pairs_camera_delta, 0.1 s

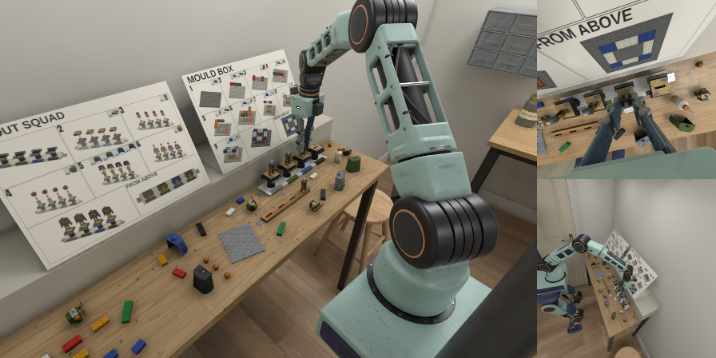R 123 -121 1025, -2 79 61, 70 -42 58, 22. Base. Camera 635, 1 -79 -61

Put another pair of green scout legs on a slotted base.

position x=+0 y=+1 z=+1 rotation rx=-0.1 ry=+0.0 rz=+0.0 grip=+10
